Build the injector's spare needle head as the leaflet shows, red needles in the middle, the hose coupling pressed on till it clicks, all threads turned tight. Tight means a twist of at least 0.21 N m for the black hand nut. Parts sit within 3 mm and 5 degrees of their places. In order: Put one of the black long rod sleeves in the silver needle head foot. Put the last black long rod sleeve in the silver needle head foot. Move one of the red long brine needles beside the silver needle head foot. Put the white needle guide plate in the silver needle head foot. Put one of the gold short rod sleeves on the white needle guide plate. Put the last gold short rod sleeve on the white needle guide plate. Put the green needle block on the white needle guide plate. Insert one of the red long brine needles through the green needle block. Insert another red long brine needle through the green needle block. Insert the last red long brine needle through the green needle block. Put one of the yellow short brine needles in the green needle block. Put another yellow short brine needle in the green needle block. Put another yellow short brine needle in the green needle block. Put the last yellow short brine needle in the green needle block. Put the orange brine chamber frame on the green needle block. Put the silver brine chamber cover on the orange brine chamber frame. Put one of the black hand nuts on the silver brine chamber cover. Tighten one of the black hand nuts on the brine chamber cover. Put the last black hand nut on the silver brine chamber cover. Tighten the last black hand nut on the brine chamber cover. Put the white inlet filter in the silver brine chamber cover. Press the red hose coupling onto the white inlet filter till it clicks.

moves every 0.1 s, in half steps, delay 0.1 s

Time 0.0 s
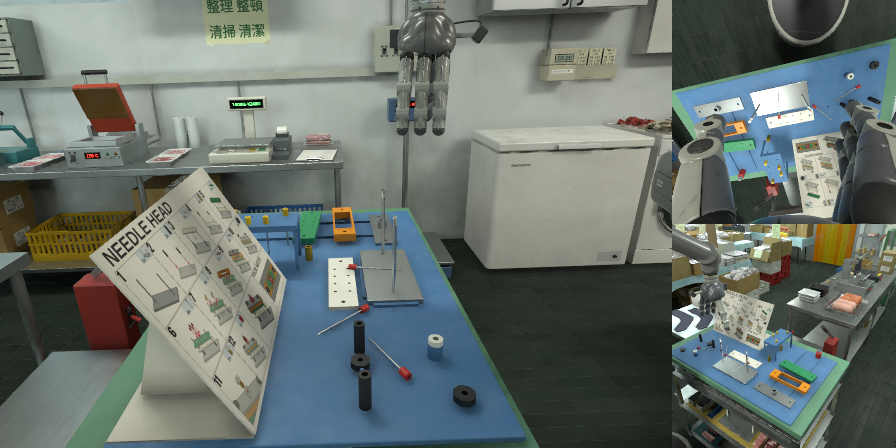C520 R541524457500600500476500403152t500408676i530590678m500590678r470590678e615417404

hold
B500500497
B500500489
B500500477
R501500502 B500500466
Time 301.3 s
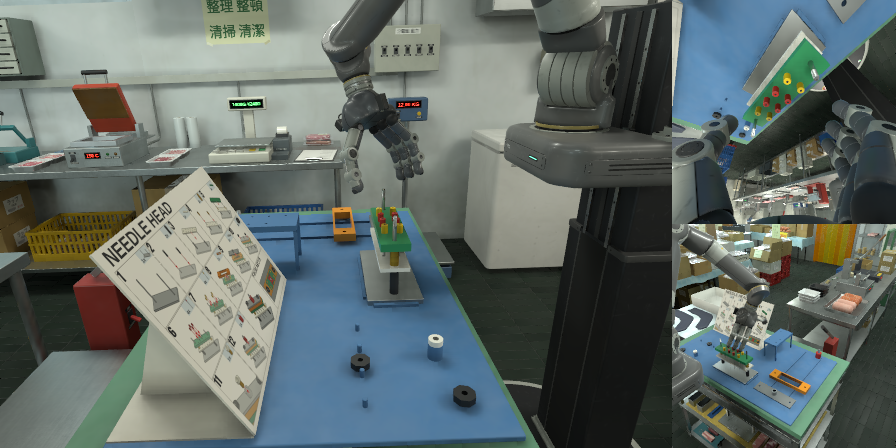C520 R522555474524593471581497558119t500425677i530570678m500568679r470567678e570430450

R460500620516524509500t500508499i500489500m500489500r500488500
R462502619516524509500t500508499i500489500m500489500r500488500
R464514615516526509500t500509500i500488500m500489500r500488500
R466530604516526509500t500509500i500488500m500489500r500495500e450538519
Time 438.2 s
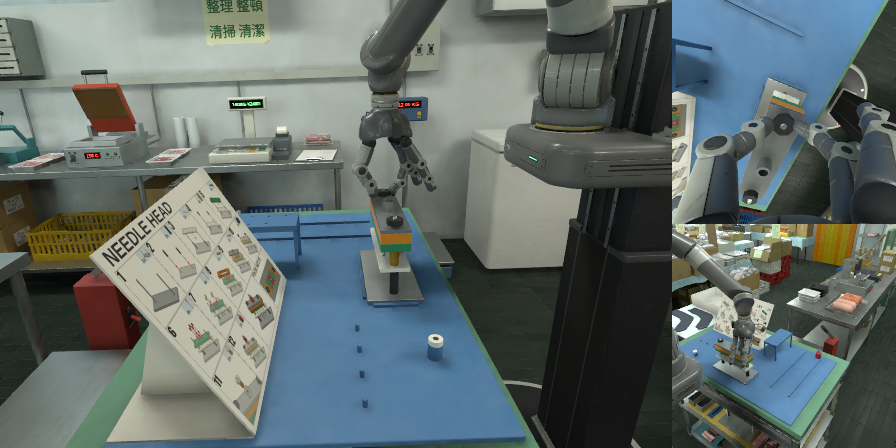C520 R525566486499600500597501524025t500474676i530601674m500522678r470604672e579431435

R500500500500600500500i500495502r500495502
R500500500500600500500
R500500500500600500500r500494503
R500500500500586500500
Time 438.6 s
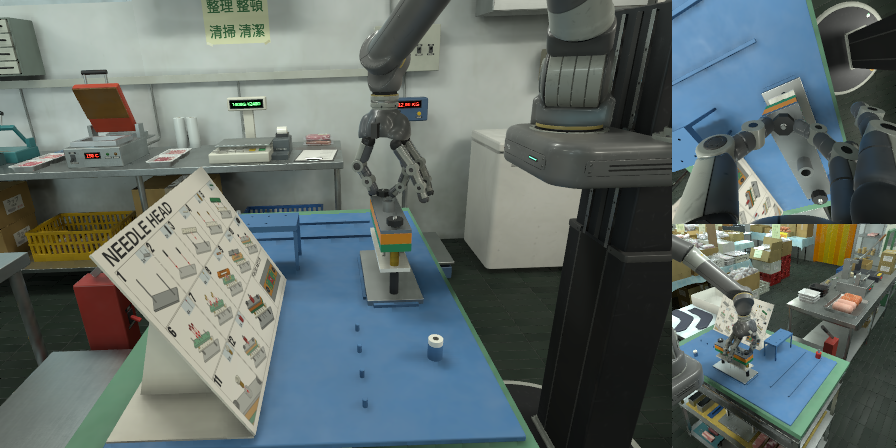C520 R525566486500600501586501449025t500474676i530595676m500522678r470599674e578437428

R500500500500548500500
R500500500499514498500
hold
hold
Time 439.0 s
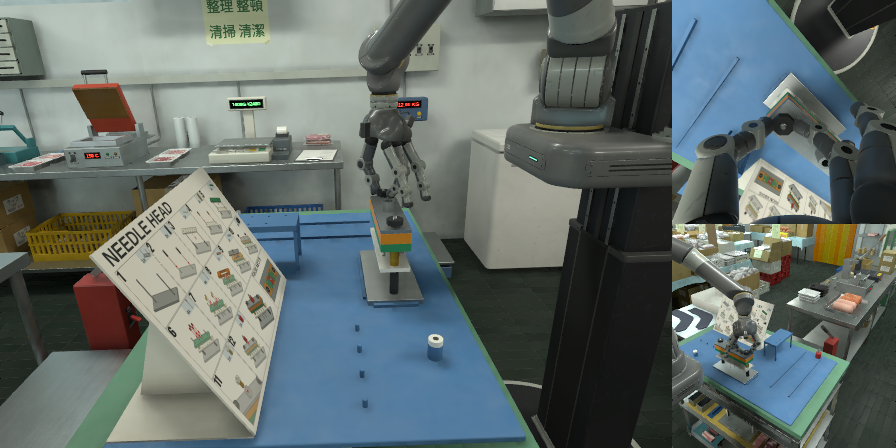C520 R525566486500600500566500425025t500474676i530595676m500522678r470596676e577439425

Rt500506498m500492497r500499500
Rt500501500m500498500r500499500
Rt500499500m500501500r500501500
Rt500498500m500502500r500501500
Rt500497500m500503500
Rt500496500m500504500
Rm500503500
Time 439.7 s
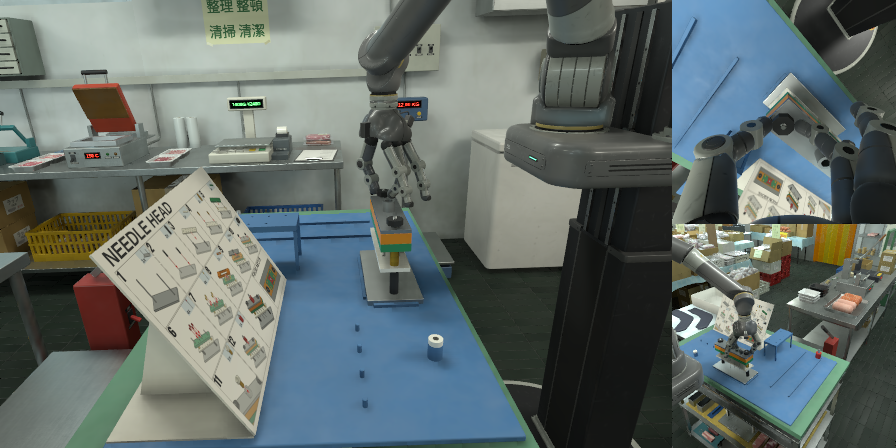C520 R525566486501600500567500426031t500471676i530595676m500525678r470596676e577439425

Rt500498500i500512494r500512494
Ri500517491m500501500r500517490
Ri500517490r500520487
R500500500501498502500i500516489r500516488
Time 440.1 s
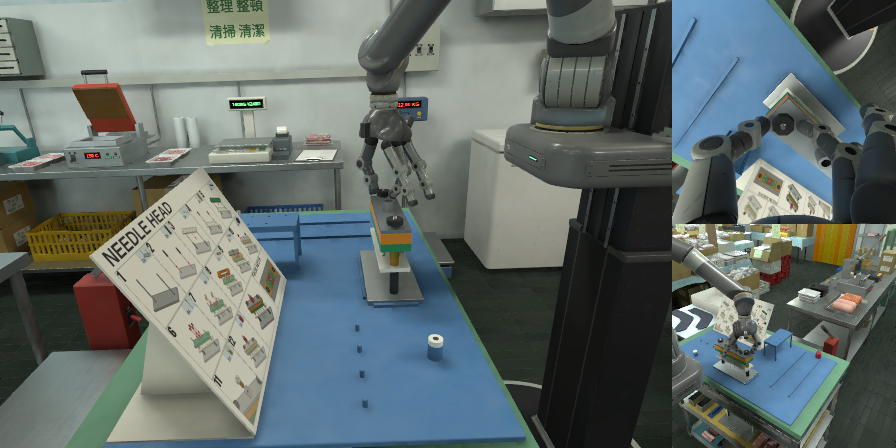C520 R525566486501600500567500426035t500469676i530608670m500528678r470609669e577439425

R500500500501490502500i500513490r500512491
R503498501500476500500i500509492r500507494
R501500502499456498500t500501499i500505496
R501500502500438500500r500502498
